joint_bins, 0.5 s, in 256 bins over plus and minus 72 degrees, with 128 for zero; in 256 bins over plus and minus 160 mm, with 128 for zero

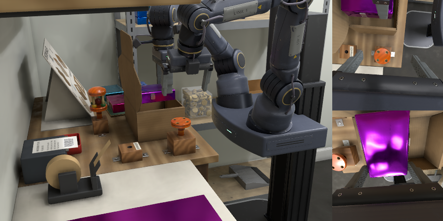R joints -34 53 25 56 -32 91 56, 454 135 160, 0 0 -100, 2 -100 0, 91. L joints 5 11 -5 83 1 85 -100, 435 288 189, 0 -34 -94, -100 0 0, 110. Torso joints 463. Base. Camera 747 1219 479, -25 -91 -34, -96 27 -3

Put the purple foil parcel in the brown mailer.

134 130 127 146 125 109 134 162 128 128 128 128 128 128 128 255 128 128 128 128
